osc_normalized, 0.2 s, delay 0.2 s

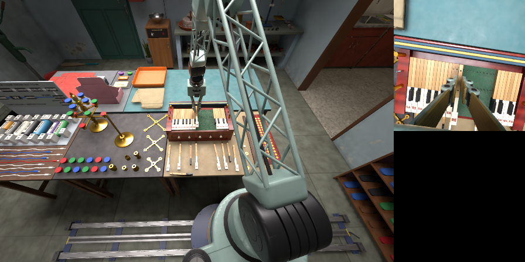R 813 -32 193, 0 0 -100, -25 -97 0, 11. Base. Camera 50 189 1000, 56 -17 -81, -28 -96 0

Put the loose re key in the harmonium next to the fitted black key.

[0.000, 0.001, -0.028, 0.000, 0.000, 0.000, 1.00, 0.000, 0.000, 0.000]
